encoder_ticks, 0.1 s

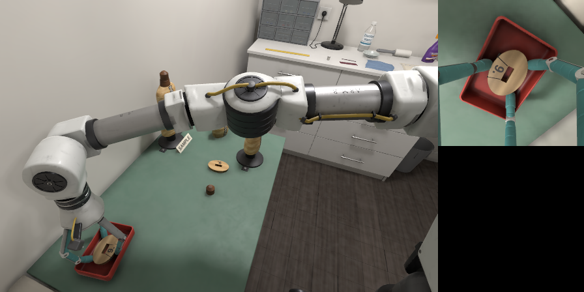R joints 88 -6 -113 24 -72 77 -157, 706 63 17, 0 0 -100, 100 9 0, 55, tips 0 -37 199, 29 15 199, -28 15 200. Torso joints 338. Base. Camera 376 253 604, 18 -74 -65, -96 -28 5
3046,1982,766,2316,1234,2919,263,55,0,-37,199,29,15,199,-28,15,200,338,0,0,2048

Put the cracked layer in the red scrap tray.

3047,1982,766,2316,1234,2919,263,57,0,-39,199,30,16,199,-29,16,200,338,0,0,2048
